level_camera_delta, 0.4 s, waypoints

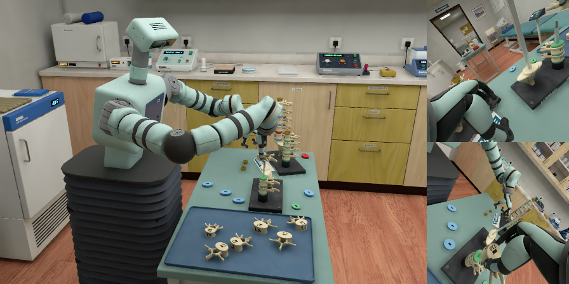R 153 515 1216, 0 100 0, 14 0 99, 18, tips 13 18 104, 12 60 105, 5 38 53. L 154 609 1483, -6 97 -26, -97 0 22, 26, tips 13 -13 91, 14 -66 92, 5 -37 62. Base. Camera 724, 0 36 93, 100 1 0

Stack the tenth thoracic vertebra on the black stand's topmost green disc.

R515508525500464499485t501518495i502483495m500500501 L500500501500500500501t500500500i501500500m500500500 B500500500
